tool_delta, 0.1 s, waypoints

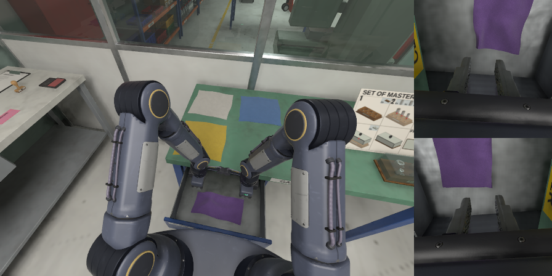R 161 755 313, 0 100 0, 20 0 98, 33. L -31 755 353, 0 100 0, -20 0 -98, 33. Base. Head 10 50. Camera 1586, 0 77 64, 100 0 0

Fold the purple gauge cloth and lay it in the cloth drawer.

R499504539500501497500 L501497539500499497500 B500500500 E499501
